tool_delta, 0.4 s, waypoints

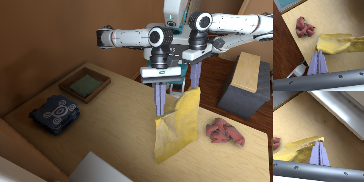R 86 423 314, 4 90 -44, -99 0 -11, 2. L 260 424 463, 15 97 -21, -79 -1 -62, 2. Base. Camera 690, 0 71 70, 100 0 0

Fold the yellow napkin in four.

R468513440490502520499 L507485460494507519498 B500500500
